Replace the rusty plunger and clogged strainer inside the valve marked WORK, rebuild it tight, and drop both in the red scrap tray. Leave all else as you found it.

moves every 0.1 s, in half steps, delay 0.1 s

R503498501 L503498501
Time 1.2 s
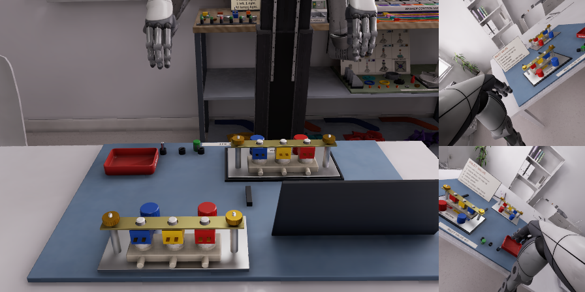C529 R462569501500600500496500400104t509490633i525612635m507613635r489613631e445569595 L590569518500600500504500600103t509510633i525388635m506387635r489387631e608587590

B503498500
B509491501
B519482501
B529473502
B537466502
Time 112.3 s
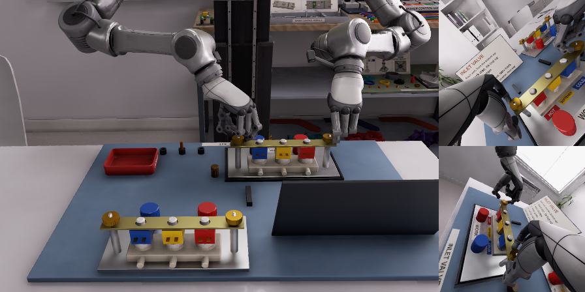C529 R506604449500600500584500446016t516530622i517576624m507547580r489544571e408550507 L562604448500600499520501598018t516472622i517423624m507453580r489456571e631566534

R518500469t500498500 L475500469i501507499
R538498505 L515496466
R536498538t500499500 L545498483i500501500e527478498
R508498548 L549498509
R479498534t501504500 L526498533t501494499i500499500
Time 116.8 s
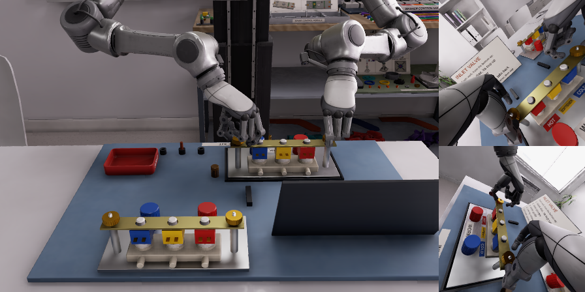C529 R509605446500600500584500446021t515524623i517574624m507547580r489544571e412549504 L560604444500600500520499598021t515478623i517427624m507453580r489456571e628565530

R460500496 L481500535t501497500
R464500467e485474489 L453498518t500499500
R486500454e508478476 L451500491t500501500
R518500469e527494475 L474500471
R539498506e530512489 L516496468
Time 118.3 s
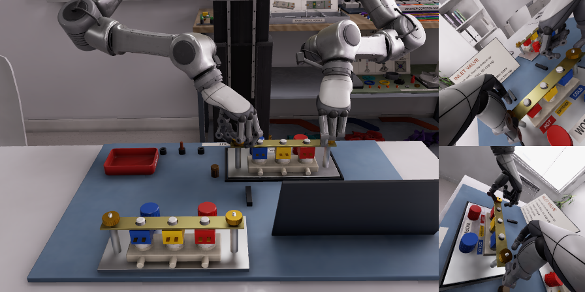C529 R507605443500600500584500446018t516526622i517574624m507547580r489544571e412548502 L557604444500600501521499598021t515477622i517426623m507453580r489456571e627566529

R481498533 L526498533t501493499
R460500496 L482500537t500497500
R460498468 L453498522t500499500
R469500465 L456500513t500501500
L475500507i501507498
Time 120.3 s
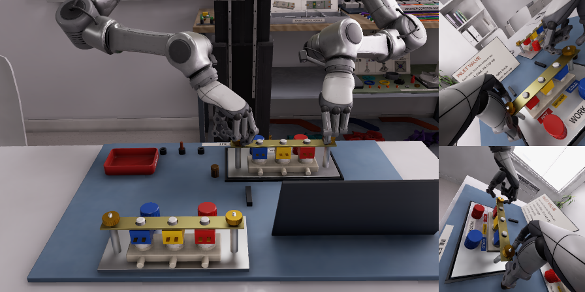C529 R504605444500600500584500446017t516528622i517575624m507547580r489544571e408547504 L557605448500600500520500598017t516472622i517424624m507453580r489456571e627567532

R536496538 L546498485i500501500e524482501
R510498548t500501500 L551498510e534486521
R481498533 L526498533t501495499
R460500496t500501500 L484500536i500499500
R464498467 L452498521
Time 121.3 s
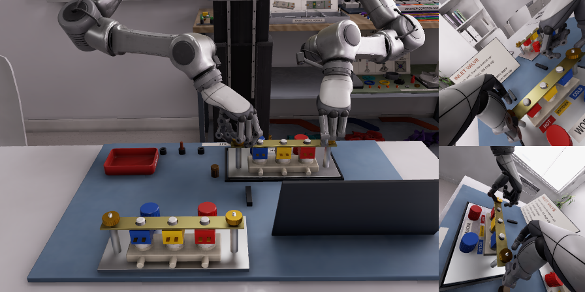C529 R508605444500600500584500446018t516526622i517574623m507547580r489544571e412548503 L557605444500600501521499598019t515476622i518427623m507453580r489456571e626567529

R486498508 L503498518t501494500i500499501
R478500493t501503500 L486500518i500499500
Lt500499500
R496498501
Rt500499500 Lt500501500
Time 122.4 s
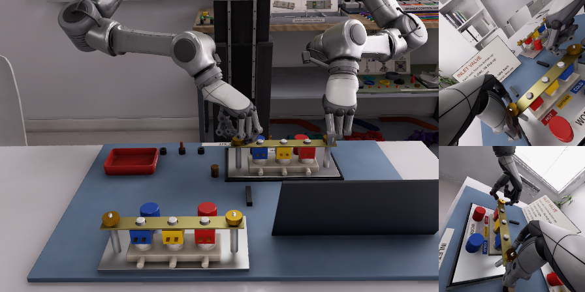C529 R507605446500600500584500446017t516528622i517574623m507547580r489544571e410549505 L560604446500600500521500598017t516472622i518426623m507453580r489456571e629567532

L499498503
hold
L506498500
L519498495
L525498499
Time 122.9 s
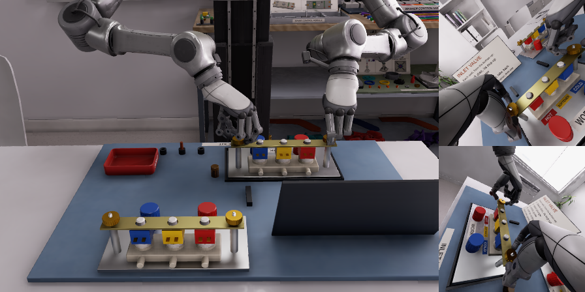C529 R507605446500600500584500446017t516528622i517574623m507547580r489544571e410549505 L560604446500600500521500598017t516472622i518426623m507453580r489456571e629566532

L518498512
L493496522e503500507
L461498521e483510494
L450498504
L460500479i501507499
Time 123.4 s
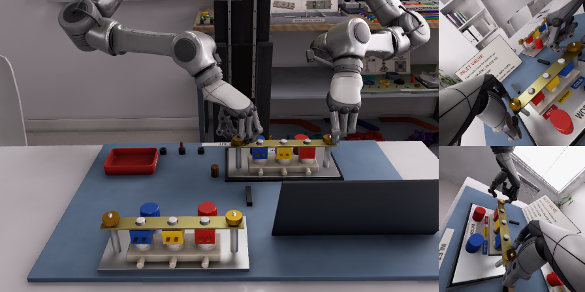C529 R507605446500600500584500446017t516528622i517574623m507547580r489544571e410549505 L562604448500600500520500598019t516472622i516420625m507453580r489456571e630566534

L495496465i501506499
L533498474i500502500
L548498497i500499500
L541498523t501494499i500499500
L504500537
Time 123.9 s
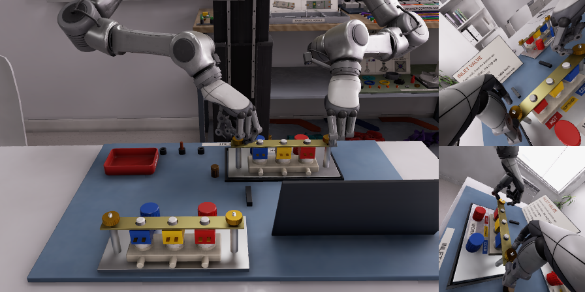C529 R507605447500600500584500446017t516528622i517574623m507547580r489544571e410549505 L562604444500600500520500598019t515475623i518427623m507453580r489456571e630565531

L465498533t500499500
L449498507
L458500480
L496498467i501506499
L535496474i500501500
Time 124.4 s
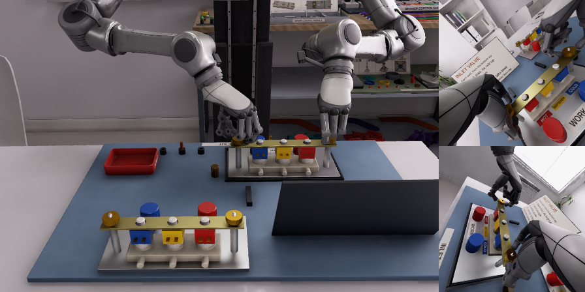C529 R507605446500600500584500446017t516528622i517574623m507547580r489544571e410549505 L557605447500600500520500598017t516472622i517425624m507453580r489456571e626568531

L550498496
L540498521t501495499
L502500538
L464498533e486512503
L449498507
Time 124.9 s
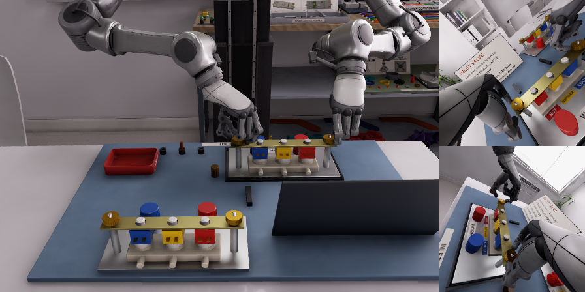C529 R507605446500600500584500446017t516528622i517574623m507547580r489544571e410549505 L563604447500600500521500598016t516472622i517426624m507453580r489456571e631566534

L460498479
L496498467i501506498
L535498474i500501500
L550498496t500499500
L540498521
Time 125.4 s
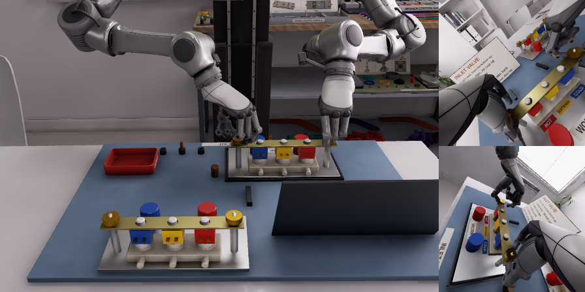C529 R506605446501600500584500446017t516528622i517574623m507547580r489544571e410549505 L559604444500600501521499598020t515477623i518427623m507453580r489456571e627566530

L502498538
L465498533
L451498506
L458500480i501506498
L494498468i501505498
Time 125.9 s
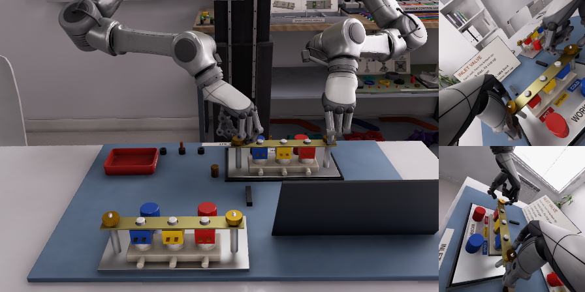C529 R507605446500600500584500446017t516528622i517574623m507547580r489544571e410549505 L559604448500600500520500598018t516472622i517422625m507453580r489456571e628567533

L534498472i500501500
L542498492e529482504
L519498510
L491498521t501496499
hold
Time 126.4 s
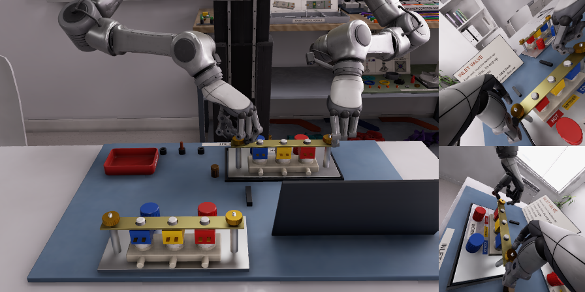C529 R507605447500600500584500446017t516528622i517574623m507547580r489544571e410549505 L562604444500600500520500598017t516473622i517426624m507453580r489456571e630565531

Lt500499500
Lt500501500
Lt500501500
hold
L501498502
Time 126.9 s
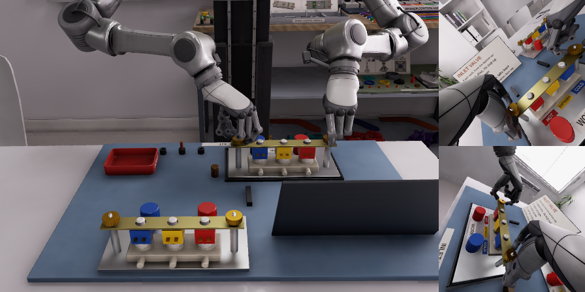C529 R507605446500600500584500446017t516528622i517574623m507547580r489544571e410549505 L560604446500600500521500598016t516472622i517426624m507453580r489456571e629566532

L513498499
L523498500
L523498508
L507498519
L476498522
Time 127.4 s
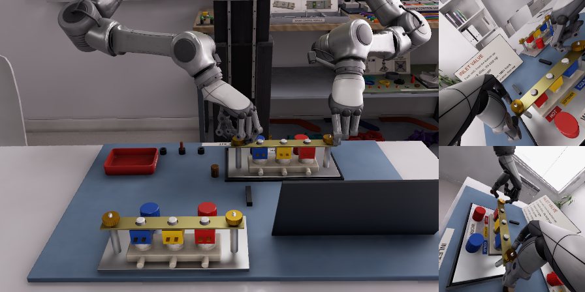C529 R507605446500600500584500446017t516528622i517574623m507547580r489544571e410549505 L564604446500600500521500598016t516473622i517426624m507453580r489456571e631565533

L452498514
L452498493
L474498471i501507498
L516496468
L547498482i500500499
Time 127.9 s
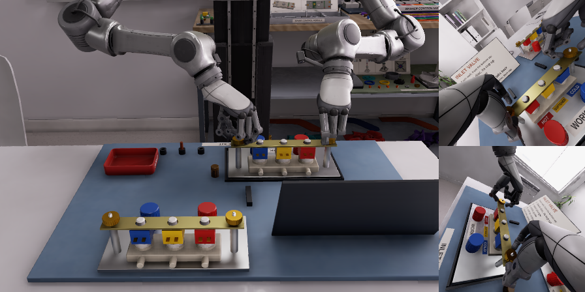C529 R507605446500600500584500446017t516528622i517574623m507547580r489544571e410549505 L557604446500600500521500598017t516473622i517426624m507453580r489456571e626567530

L549498509i500499500
L524500534t501495500
L482500537t500498500e499508515
L453498522e477512492
L452498493
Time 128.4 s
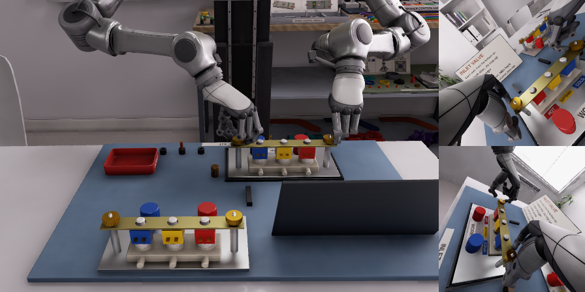C529 R507605446500600500584500446017t516528622i517574623m507547580r489544571e410549505 L563604448500600500520500598018t516472622i517423624m507453580r489456571e631566534

L474500471i501507498
L515498466
L545498483i500501500
L550496508
L526498533t501495499
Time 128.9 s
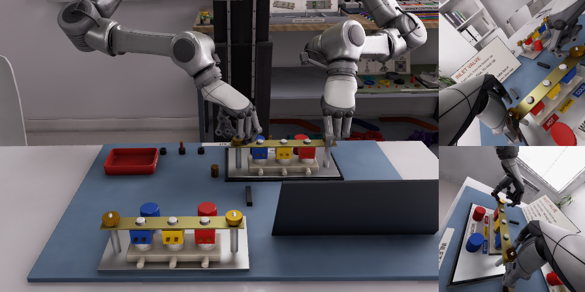C529 R506605447501600500584500446017t516528622i517574623m507547580r489544571e410549505 L560604444500600500520500598020t515476623i518427623m507453580r489456571e628566530

L482500537
L453498522t500499500
L452498493t500501500
L474500471i501507498
L516498468
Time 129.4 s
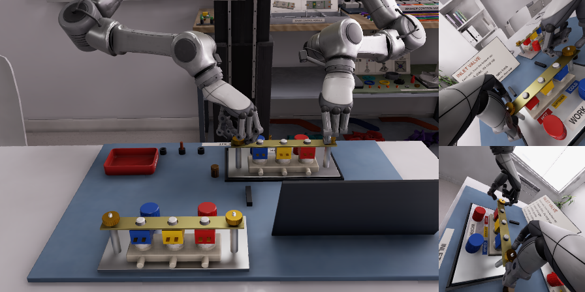C529 R507605446500600500584500446017t516528622i517574623m507547580r489544571e410549505 L558604448500600500520500598017t516472622i517424624m507453580r489456571e627568532

L545498483i500501500
L549496509t501496500i500499500
L524498534t501495500
L482500537t500498500e501508513
L453498522
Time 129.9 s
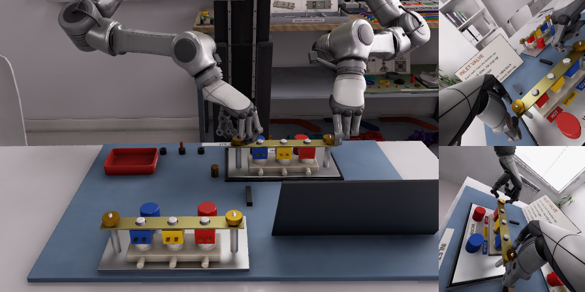C529 R507605446500600500584500446017t516528622i517574623m507547580r489544571e410549505 L564604446500600500521500598017t516473622i517426623m507453580r489456571e631566534

L452500493
L474500471i501507499
L515496466
L545498483i500501500
L549496509
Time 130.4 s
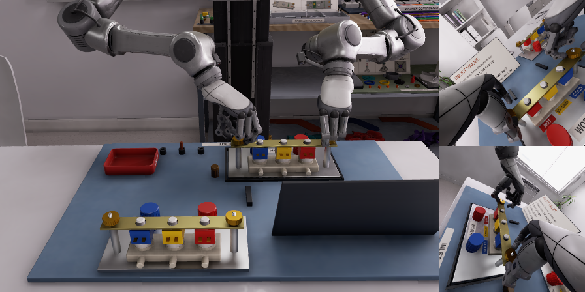C529 R507605446500600500584500446017t516528622i517574623m507547580r489544571e410549505 L557605444500600501521499598019t515475623i517426623m507453580r489456571e627567530

L526498533t501495499
L482500537
L453498522t500500499
L452498493t500501500
L474500471i501507498
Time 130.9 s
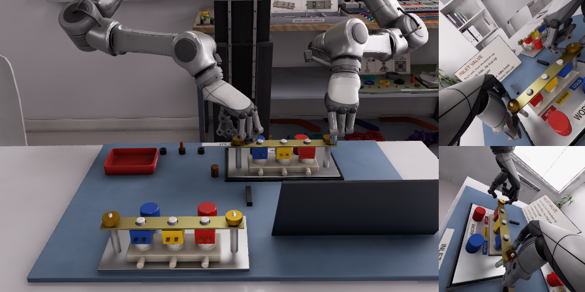C529 R507605446500600500584500446017t516528622i517574623m507547580r489544571e410549505 L560604448500600500520500598019t516472622i516420625m507453580r489456571e629567534

L516498468
L545498483e530478499
L549498509t501496500i500500501
L524498534
L482498537
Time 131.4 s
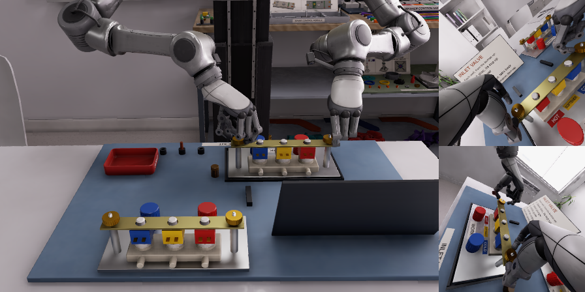C529 R507605446500600500584500446017t516528622i517574623m507547580r489544571e410549505 L563604444500600500520500598018t516474622i518427623m507453580r489456571e630565532

L452496521
L452500493i501503499
L474500471i501507498
L516498468
L545498483i500500499
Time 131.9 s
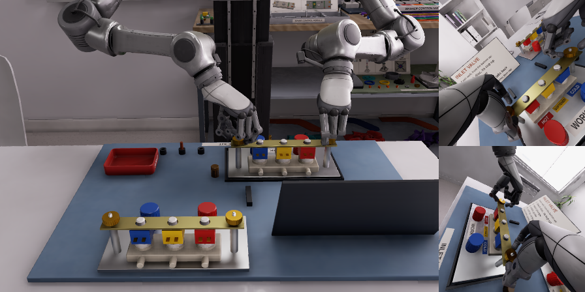C529 R507605446500600500584500446017t516528622i517574623m507547580r489544571e410549505 L557604445500600500520500598016t516472622i518426624m507453580r489456571e626567530

L549498509i500499500
L523498532
L482498537
L455498522
L452500493e470508471
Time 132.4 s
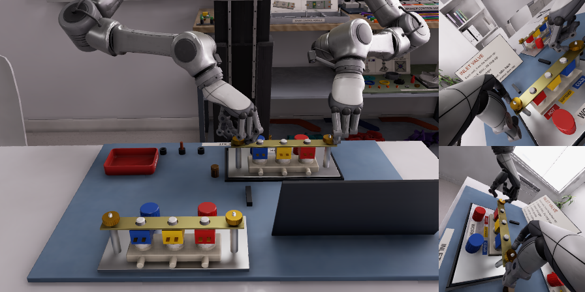C529 R507605446500600500584500446017t516528622i517574623m507547580r489544571e410549505 L563604448500600500520500598018t516472622i517423624m507453580r489456571e630566534

L474500471i501507498
L516496468
L547498482i500501500
L549498509
L523498532
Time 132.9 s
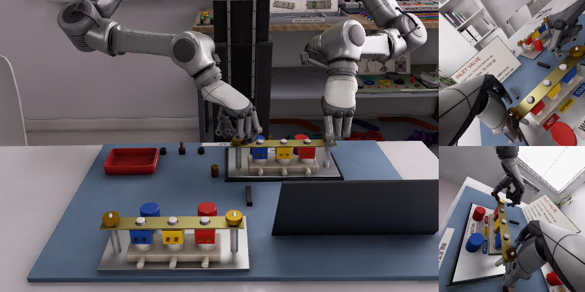C529 R507605447501600500584500446017t516528622i517574623m507547580r489544571e410549505 L561604444500600500520500598020t515476623i517427623m507453580r489456571e628566530

L482498537
L455498522
L453500495
L474500471i501507498
L515498466
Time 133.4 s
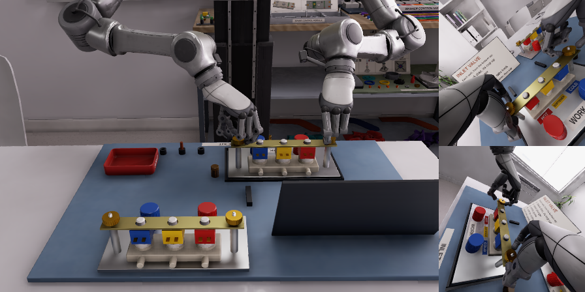C529 R507605446500600500584500446017t516528622i517574623m507547580r489544571e410549505 L558605448500600500520500598017t516472622i517424624m507453580r489456571e627568532

L542498482
L533498502i500499500
L501498519t501495499
L486498518t501497499
L491498510t500500499
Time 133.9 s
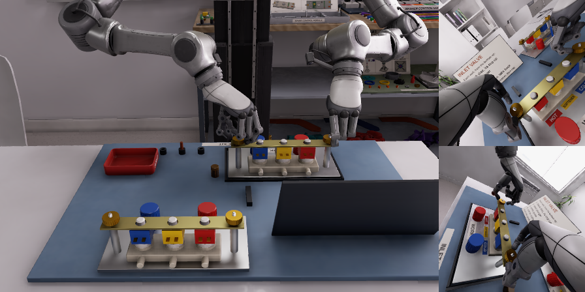C529 R507605446500600500584500446017t516528622i517574623m507547580r489544571e410549505 L561605445500600500521500598017t516472622i517426623m507453580r489456571e629566532

hold
Lt500501500
L501498502
hold
L506496500e509492496
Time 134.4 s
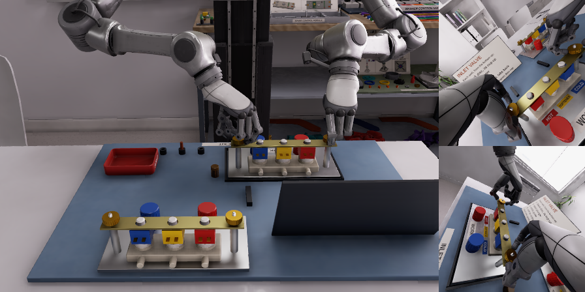C529 R507605446500600500584500446017t516528622i517574623m507547580r489544571e410549505 L560605446500600500521500598017t516472622i517426623m507453580r489456571e628567532

L518496497
L523498504
L517498515
L493498522
L463498521
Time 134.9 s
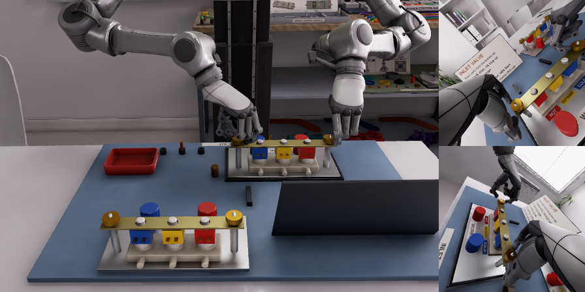C529 R507605446500600500584500446017t516528622i517574623m507547580r489544571e410549505 L564604447500600500521500598017t516472622i517426623m507453580r489456571e632565534

L450500504
L460500479i501507499
L494498468i501506499
L532496473i500501500
L550496496
